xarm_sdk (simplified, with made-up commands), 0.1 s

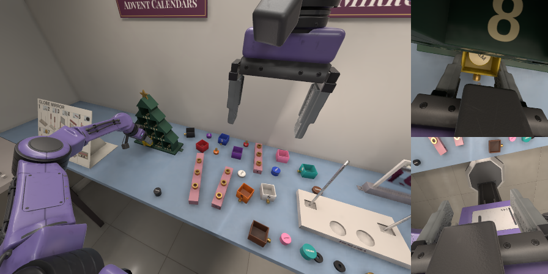R 358 22 1338, 0 0 -100, 0 -100 0, 94. L 612 606 913, 47 0 -88, 0 -100 0, 53. Base. Camera 130 33 1469, 72 30 -62, 38 -93 0
right.set_servo_cartesian([358.2, 22.2, 1338.1, 180.0, 0.0, 0.0])
right.set_gripper_position(850)
left.set_servo_cartesian([611.9, 605.6, 913.2, -179.9, -28.0, 0.1])
left.set_gripper_position(478)
base.move(0.0, 0.0, 0.0)

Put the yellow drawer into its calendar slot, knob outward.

right.set_servo_cartesian([358.0, 21.9, 1338.1, 180.0, 0.0, 0.0])
left.set_servo_cartesian([613.7, 605.1, 913.5, -179.9, -28.2, 0.1])
left.set_gripper_position(457)
base.move(-0.2, 0.0, 0.0)
